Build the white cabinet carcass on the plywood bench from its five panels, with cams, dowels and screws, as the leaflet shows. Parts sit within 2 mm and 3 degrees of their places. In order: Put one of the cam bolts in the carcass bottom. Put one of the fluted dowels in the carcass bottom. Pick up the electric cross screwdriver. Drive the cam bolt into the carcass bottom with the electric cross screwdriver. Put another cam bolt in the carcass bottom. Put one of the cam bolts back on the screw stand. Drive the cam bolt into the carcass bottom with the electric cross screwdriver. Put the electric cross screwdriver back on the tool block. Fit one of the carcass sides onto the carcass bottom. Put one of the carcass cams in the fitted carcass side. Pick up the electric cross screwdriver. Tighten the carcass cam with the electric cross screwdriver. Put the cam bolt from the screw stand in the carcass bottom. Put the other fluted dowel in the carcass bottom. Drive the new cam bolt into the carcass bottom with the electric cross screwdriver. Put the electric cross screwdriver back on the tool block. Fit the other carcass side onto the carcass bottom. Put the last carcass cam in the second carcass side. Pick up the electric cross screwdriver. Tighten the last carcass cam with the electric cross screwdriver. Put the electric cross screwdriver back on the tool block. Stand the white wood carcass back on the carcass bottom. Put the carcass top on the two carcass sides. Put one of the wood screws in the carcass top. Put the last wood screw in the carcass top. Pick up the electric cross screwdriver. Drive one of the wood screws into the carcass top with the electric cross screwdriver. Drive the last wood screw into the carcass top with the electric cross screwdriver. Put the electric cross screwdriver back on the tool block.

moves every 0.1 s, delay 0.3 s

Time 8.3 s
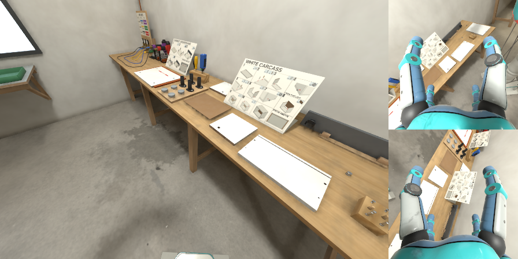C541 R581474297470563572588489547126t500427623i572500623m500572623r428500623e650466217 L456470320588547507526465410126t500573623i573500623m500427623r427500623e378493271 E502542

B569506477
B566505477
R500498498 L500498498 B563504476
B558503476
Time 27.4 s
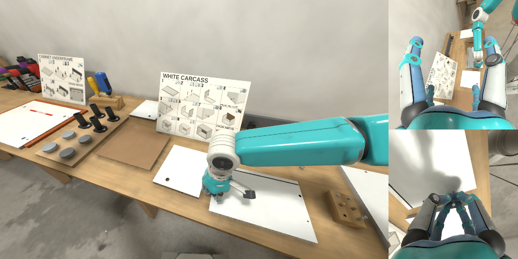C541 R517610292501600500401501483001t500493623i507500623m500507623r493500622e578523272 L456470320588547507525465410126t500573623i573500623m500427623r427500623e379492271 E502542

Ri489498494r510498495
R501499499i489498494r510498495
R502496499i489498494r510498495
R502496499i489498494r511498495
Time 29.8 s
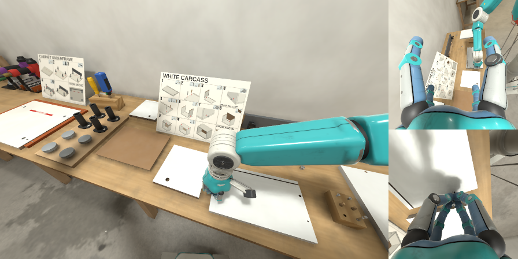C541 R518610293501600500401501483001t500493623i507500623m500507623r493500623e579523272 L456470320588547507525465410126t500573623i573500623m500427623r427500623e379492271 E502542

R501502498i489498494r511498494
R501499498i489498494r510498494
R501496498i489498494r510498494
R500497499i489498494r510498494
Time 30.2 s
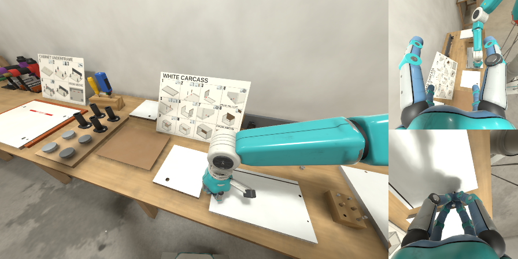C541 R517610293501600500401500483001t500493623i507500622m500507623r493500623e578523272 L456470320588547507525465410126t500573623i573500623m500427623r427500623e379492271 E502542

R499500500i489498494r511498494
R499503499i489498494r511498494
R500504499i489498494m500487492r511498494
Ri489498494r510498494 L500499499
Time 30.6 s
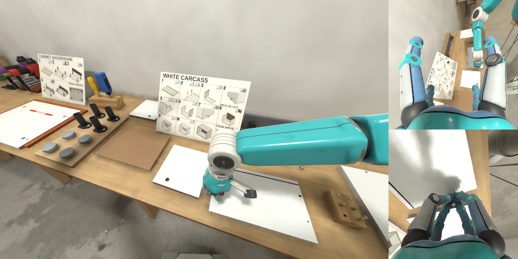C541 R518609292501600500401501483001t500493623i508500623m500507624r493500623e579523272 L456470320588547506525465410126t500573623i573500623m500427623r427500623e379492271 E502542

R501503498i489498494r510498494
Ri489498495r510498495
Ri489498495r510498495
R501502498i489498495r510498495
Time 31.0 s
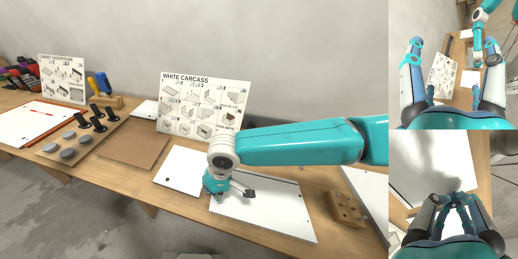C541 R517610293501600500401500483001t500493623i507500623m500507623r493500623e578523272 L456470320588547507525465410126t500573623i573500623m500427623r427500623e379492271 E502542

R501499498i489498494r511498495
R501496499i489498494r510498495
R501496498i489498494r511498495
Ri489498494r511498494
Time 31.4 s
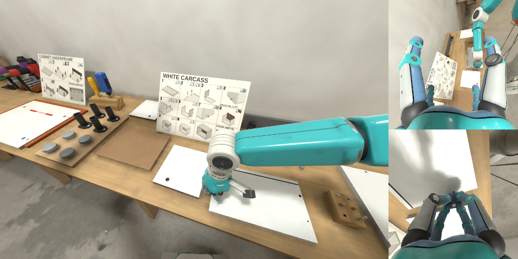C541 R517610293501600500401501483001t500493623i507500623m500507623r493500623e578523272 L456470320588547507525465410126t500573623i573500623m500427623r427500623e379492271 E502542

R500500497i489498494r511498494
R500502498i489498494r511498494
R500503499i489498494r511498494
R500503499i489498494r511498494
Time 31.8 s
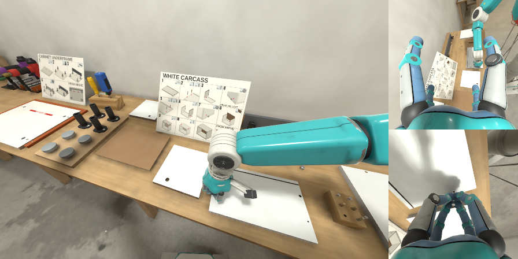C541 R518609292501600500401501483001t500493623i508500623m500507623r493500623e579523272 L456470320588547506525465410126t500573623i573500623m500427623r427500623e379492271 E502542

R501503499i489498494r511498494
Ri489498494r511498494
Ri489498494r511498494
Ri489498494r511498494
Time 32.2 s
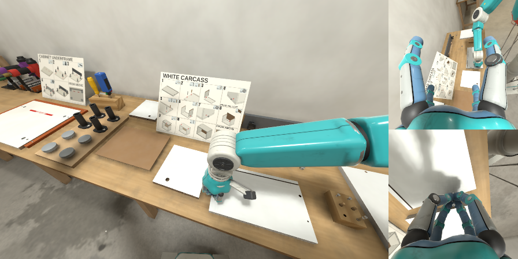C541 R517610292501600500401501483001t500493623i508500623m500507623r493500623e579523272 L456470320588547507525465410126t500573623i573500623m500427623r427500623e379492271 E502542

Ri489498494r511498494
R502498499i489498494r511498494
R502495499i489498494r511498494
R501497500i489498494r511498494
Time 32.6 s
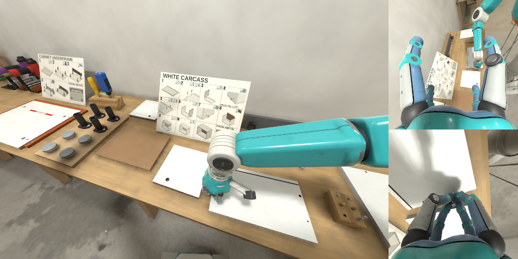C541 R517610292500600500401500483001t500493623i507500623m500507623r493500623e578523272 L456470320588547507525465410126t500573623i573500623m500427623r427500623e379492271 E502542

R501501500i489498494r511498494
R500503499i489498494r511498494
R500503499i489498494r511498494
R501504499i489498494r511498494
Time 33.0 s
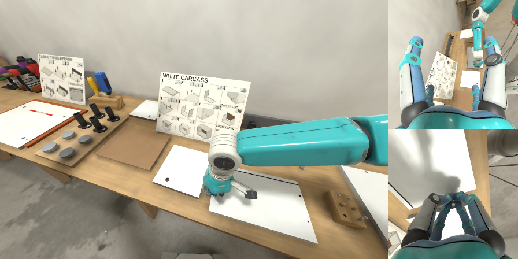C541 R518609292501600500401501483001t500493623i508500623m500507623r493500623e579523272 L456470320588547506525465410126t500573623i573500623m500427623r427500623e379492271 E502542

Ri489498494r511498494
Ri489498494r511498494
Ri489498494m500488493r511498494
R501502498i489498494r511498494
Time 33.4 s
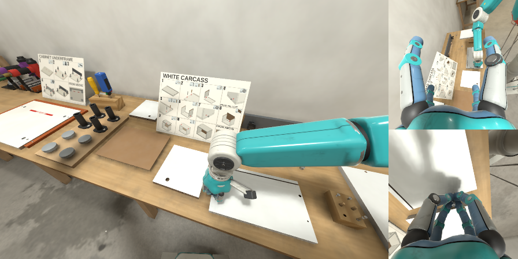C541 R518610292500600500401500483001t500493623i507500623m500507623r493500623e579523272 L456470320588547507525465410126t500573623i573500623m500427623r427500623e379492271 E502542

R501499498i489498494r511498494
R501495499i489498494r511498494
R500495501i489498493r511498493
R499497502i488498493r511498493
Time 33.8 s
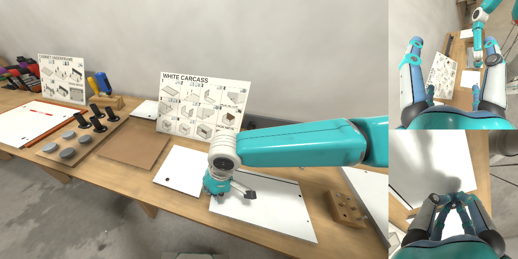C541 R518610292500600500401500483001t500493623i507500623m500507623r493500623e579523272 L456470320588547507525465410126t500573623i573500623m500427623r427500623e379492271 E502542

R499500501i488498493r511498493
R500502500i488498494r511498494
R500504500i488498494r511498494
R500504499i488498493r511498494
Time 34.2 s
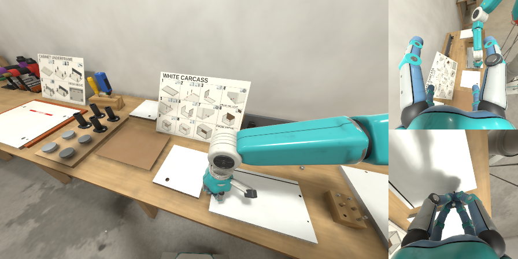C541 R518609292501600500401501483001t500493623i508500623m500507623r493500623e579523272 L456470320588547506525465410126t500573623i573500623m500427623r427500623e379492271 E502542

Ri488498493r511498494
Ri488498493r511498494
R501503499i489498494r511498494
Ri489498494r511498494
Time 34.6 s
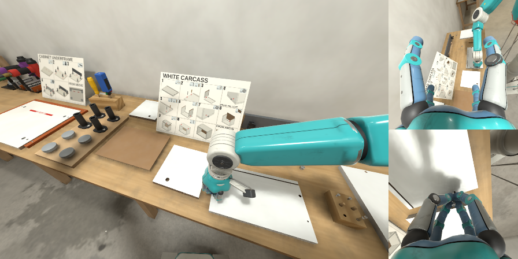C541 R517610293501600500401500483001t500493623i508500623m500507623r493500623e578523272 L456470320588547507525465410126t500573623i573500623m500427623r427500623e379492271 E502542

R501502499i489498494r511498494
R501499498i489498494r511498494e500497502
R501496498i489498494r511498494
R500496499i489498494r511498494
